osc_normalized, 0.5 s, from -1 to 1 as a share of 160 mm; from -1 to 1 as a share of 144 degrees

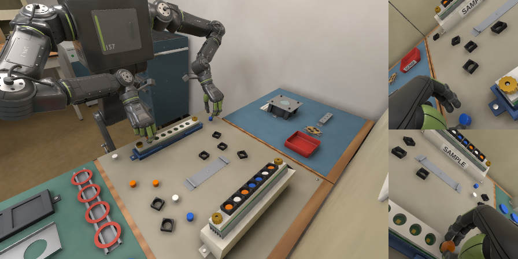R 346 -66 67, 0 0 -100, 100 -1 0, 13, tips 15 32 124, 23 60 125, 6 60 125, -9 41 57, -21 41 52. L 356 268 45, 0 0 -100, -100 0 0, 25, tips 15 -27 124, 24 -67 126, 6 -67 125, -10 -40 66, -22 -39 60. Base. Camera 870 -289 520, -60 52 -61, 65 76 1

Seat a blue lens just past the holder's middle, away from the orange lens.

[0.004, -0.004, -0.056, 0.000, 0.000, 0.000, 1.00, 0.000, 0.000, 0.000, 0.000, 0.000, 0.000, 0.000, 0.000, 0.000, -0.001, 0.013, -0.006, 0.000, 0.000, 0.000, 0.005, 0.001, -0.116, 0.000, 0.000, 0.000, 0.47, 0.000, 0.000, 0.000, 0.000, 0.000, 0.000, 0.000, 0.000, 0.000, 0.000, 0.000, 0.000, 0.000, 0.000, 0.000, 0.000, 0.000, 0.000]
